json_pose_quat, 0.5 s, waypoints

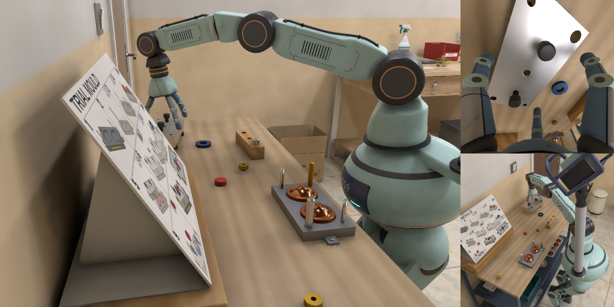R 536 -366 73, -15 3 -99, -97 20 15, 142, tips 0 -82 147, 71 41 147, -71 41 147. Base. Camera 562 871 428, -17 -92 -36, -98 18 0
{"arm": {"position": [0.536, -0.366, 0.073], "rotation": [0.050, 0.629, -0.774, -0.059], "gripper": 0.142, "thumb": [0.000, -0.082, 0.147], "index": [0.071, 0.041, 0.147], "middle": [-0.071, 0.041, 0.147]}, "base": [0.000, 0.000, 0.000]}

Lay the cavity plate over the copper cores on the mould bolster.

{"arm": {"position": [0.536, -0.366, 0.044]}}
